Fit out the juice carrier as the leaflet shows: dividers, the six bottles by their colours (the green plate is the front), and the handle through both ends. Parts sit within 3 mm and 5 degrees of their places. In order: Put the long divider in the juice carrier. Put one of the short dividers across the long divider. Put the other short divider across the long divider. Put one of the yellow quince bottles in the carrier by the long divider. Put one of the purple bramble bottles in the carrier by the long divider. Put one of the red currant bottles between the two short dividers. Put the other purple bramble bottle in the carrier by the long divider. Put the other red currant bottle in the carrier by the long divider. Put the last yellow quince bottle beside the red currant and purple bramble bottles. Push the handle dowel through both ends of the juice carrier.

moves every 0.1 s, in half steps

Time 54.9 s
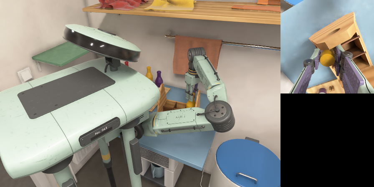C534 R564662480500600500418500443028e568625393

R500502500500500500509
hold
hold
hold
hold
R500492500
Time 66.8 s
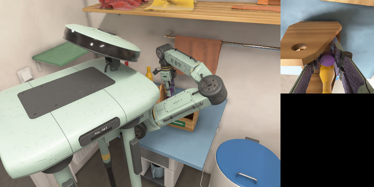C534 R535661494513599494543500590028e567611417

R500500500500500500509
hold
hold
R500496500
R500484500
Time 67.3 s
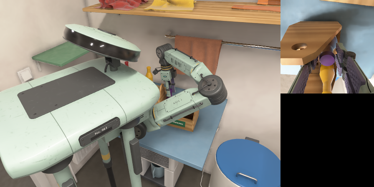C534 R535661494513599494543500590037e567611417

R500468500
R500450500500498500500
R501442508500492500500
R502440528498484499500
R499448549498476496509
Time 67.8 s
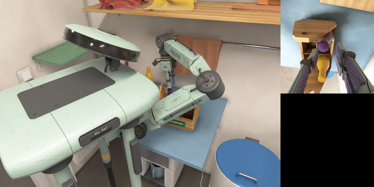C534 R535647498513599495535500594037e564607420

R492458568498468496500
R483472577499464494500
R469486579499462494500
R461498573499460494500e481492573
R457506565502460494500e483500567
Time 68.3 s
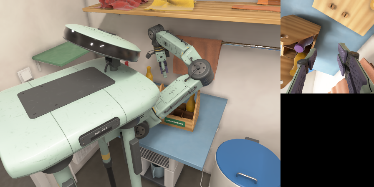C534 R528642518519598499501501600046e560604440

R455508558502462494500e492524571
R456510557502462494500e494532575
R456508557504462495500
R457506552502462497500
R455504551502462497500
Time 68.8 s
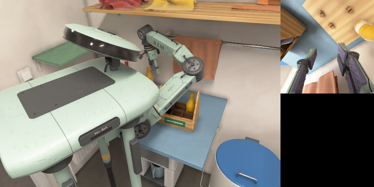C534 R516643533522597508466500594046e557609458

R455504554504462495500
R458504554504462495500
R458504554504462495500e475504541
R459502549504462495500e475502534
R458500551505462496500
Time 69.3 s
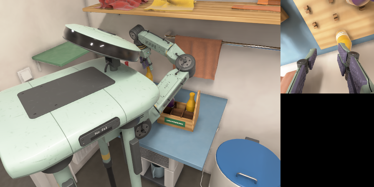C534 R505644547522596518435501576046e550610470

R458500551505462496500
R458502551504462498500
R457500552504462498500
R458500554505462496500e475508531
R457502555507462498500e473506530
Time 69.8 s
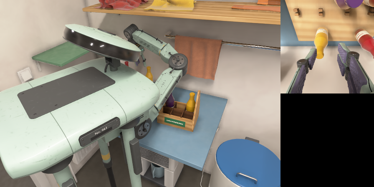C534 R493644562516595528413501549046e543614481

R457500555506462499500e473510530
R456500557506462499500e471514533
R453500560506462499500e467514535
R449500562506462499500e464516536
R449502567507462500500e460516538
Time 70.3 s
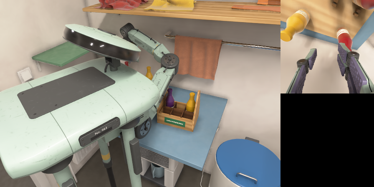C534 R480644578506593535401500515046e534617490

R449502567507464500500
R449502569507464500500
R452504566506468499500
R460504555504476501500
R472504539504484501500
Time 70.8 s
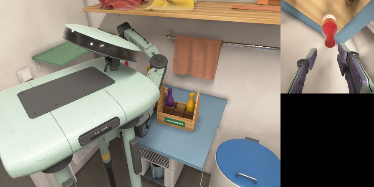C534 R468645594495592539401500487046e520622500

R482508524504490501500
R492510511
R496508505502498501500
R499504502
R500502500
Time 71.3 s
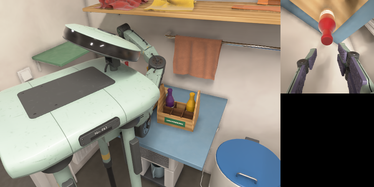C534 R466647597493591540401500483046e517624502

hold
hold
Re500492497
Re499478492
Re499468487
Re497460483
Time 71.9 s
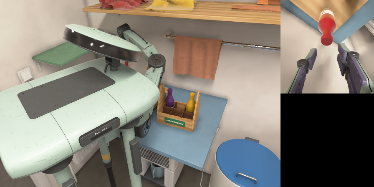C534 R466647597493591540401500483046e517620500

Re496456482
Re493458482
hold
hold
hold
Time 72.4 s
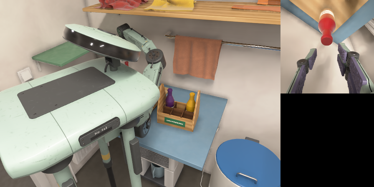C534 R466647597493591540401500483046e516612497

R500512500
R500524500
R500540500e517532510
R500552500e523550517
R500550500e521552515
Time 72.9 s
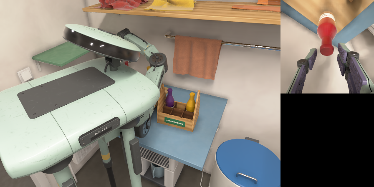C534 R466657597493591540401500483046e520619499

R500538500e515542511
R500522500e508526506
R500512500
hold
hold
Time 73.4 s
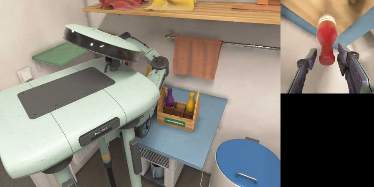C534 R466661597493591540401500483046e522625500

R500500500500500500460
R500500500500500500460
R500500500500500500460
R500500500500500500461
hold
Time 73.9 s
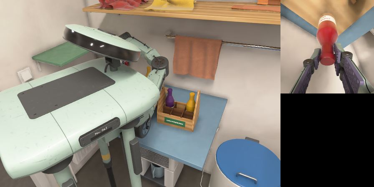C534 R466661597493591540401500483028e522625500

hold
hold
hold
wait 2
R500488500
R500472500
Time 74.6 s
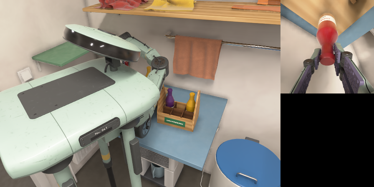C534 R466661597493591540401500483028e522625500

R501454496
R504440488
R515434469e517484487
R531438448e541490478
R542444429500502500500e560500469
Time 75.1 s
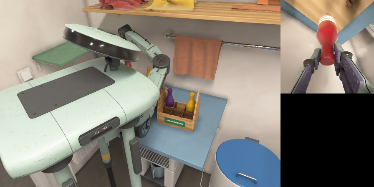C534 R469647590493591540401500483028e525621497

R549452417
R554460413500504500500
R559466412500506500500
R567470412497508500500e569490436
R570476415497508500500e566492434
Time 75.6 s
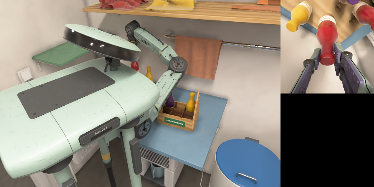C534 R485636567495591541401500488028e544619483

R574482420498508499500e562498432
R577486422500510500500e560504428
R583490424499512502500e560512425
R586494429497512500500e553502417
R590498432498510499500e551502411
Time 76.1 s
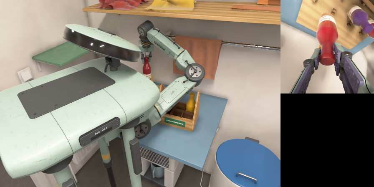C534 R506633547498591541400500497028e561620463

R587500432500510500500e544512416
R588502433499512502500e540522418
R591502433497512500500e536526420
R588502433498510499500e530520415
R588504431500510500500e522504395
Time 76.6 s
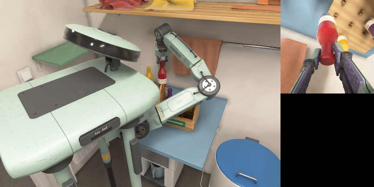C534 R530634530503591541400500507028e571625440

R586504424500510500500e515502392
R577500422500510500500e509512403
R567498415500510500500e504514404
R556496407497508500500e493500391
R535492402498506499500e482492385
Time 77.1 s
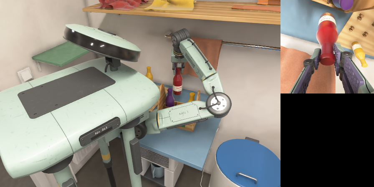C534 R550635507506591541401499516028e573628411

R515492402500506500500e481504401
R498496419e484512427
R490504443e483502443
R488518469e481492451
R492528487e488500469
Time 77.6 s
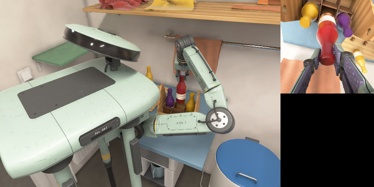C534 R550636489507591541402500518028e568628390

R496528495e498512486
R498520499e501510496
R500512500
hold
R500500500
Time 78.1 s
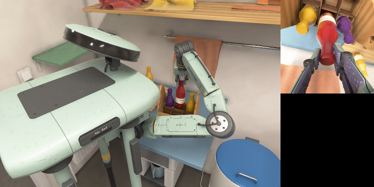C534 R550642488507591540402499518028e568631388

hold
hold
hold
R498502499
R500506497
R500510497
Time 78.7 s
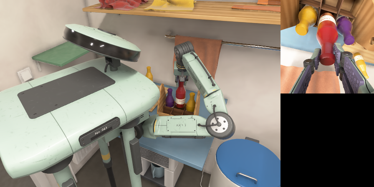C534 R550643488507591541402499518028e568632388

R500510500
R500512500
R500512500
R500518497
R500524497
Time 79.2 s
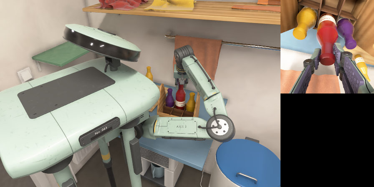C534 R550648488507591540402499518028e569634387

R500526500
R500528500
R498528499e500516490
R498526499e498512489
R500526500e500514493
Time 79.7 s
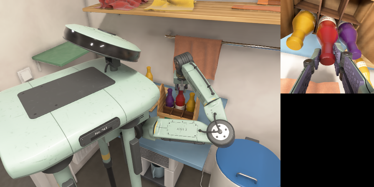C534 R550655488507591541402499518028e569639385

R500528500e500516493
R501524498
R500516497
R498508499
hold
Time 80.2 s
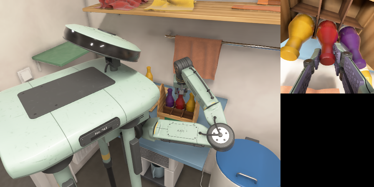C534 R550661488507591541402499518028e569643384

R500500500
hold
hold
R500498500
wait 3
R500500500500500500510
R500500500500500500509
hold
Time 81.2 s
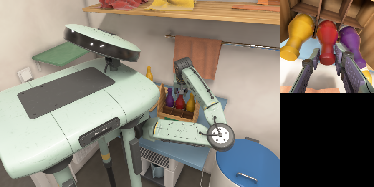C534 R550661488507591541402499518035e569643384

hold
R500496500
R500484500
R498468499
R498450499500498500500
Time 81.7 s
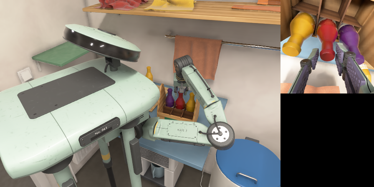C534 R550658488507591541402499518037e569641385

R498440506500496500500
R491446518497492500500
R481456536494486501509e508452553
R466456560492480501500e510440577
R450458572490476500500
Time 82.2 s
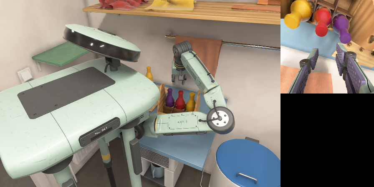C534 R546644496502593537400499508041e571629397

R434470573488472499500
R422484569488468499500
R414496563487466498500e492462606
R411504557487466498500e486464601
R411510554488466496500e480472602
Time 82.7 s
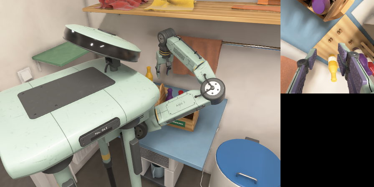C534 R524640514494597524402500478046e570617427

R414512553488464496500e474478603
R413514555488464496500e466482607
R413512558489466495500e459482606
R412514559489464495500e450486609
R411512561490464493500e443500615
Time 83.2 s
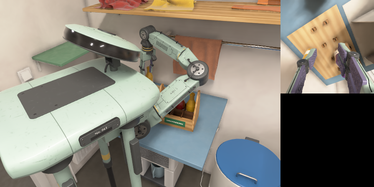C534 R501643529493599510415500448046e559611456

R411512561490466493500e436518622
R412510559492470491500e428516611
R418508554493476492500e426504587
R426502547496480495500e429496567
R444500536498486496500e444496546
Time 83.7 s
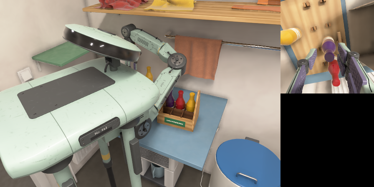C534 R478645544499600500431499427046e540613483

R462502524500490497500e460498530
R478508513501494498500
R491512506
R499510502
R500506500
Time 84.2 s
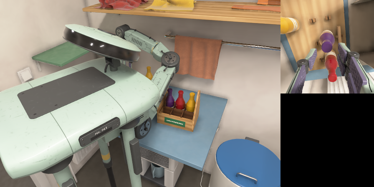C534 R472647547500600500435500424046e534614488

R500502500
hold
hold
R500510500
R501524498
R503542500
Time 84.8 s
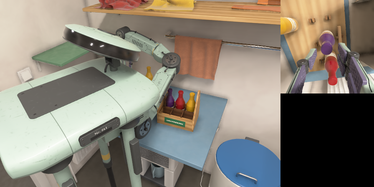C534 R472651547500600500435500424046e535615488

R502550501
R500548500e510518503
R500538500e507510500
R500524500
R500512500
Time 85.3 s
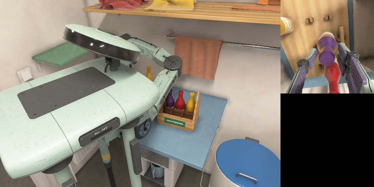C534 R472661547500600500435500424046e538619488

hold
hold
R500500500500500500460
R500500500500500500460
R500500500500500500460
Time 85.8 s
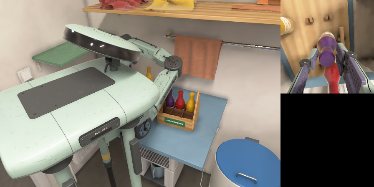C534 R472661547500600500435500424035e538620488

R500500500500500500461
hold
hold
hold
hold
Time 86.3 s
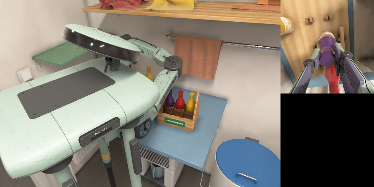C534 R472661547500600500435500424028e538620488

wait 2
R500488500
R500472500
R501456498
R504446495
R521452485
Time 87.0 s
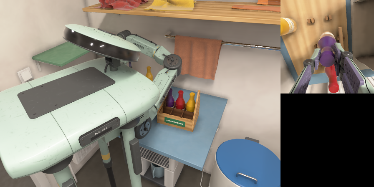C534 R473654547500600500435500424028e537617488

R538462471e526482467
R558474451e549488449
R567478435e562494436
R572482426e565498428
R571484420e563504425
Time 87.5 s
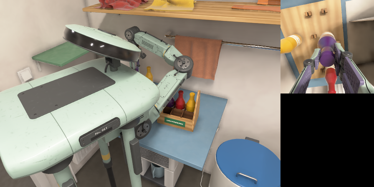C534 R488647533500600501435501424028e550615474

R571486416e561508421
R568486414e556512420
R567486412e551514416
R561484411e544514416
R550480408e532494402
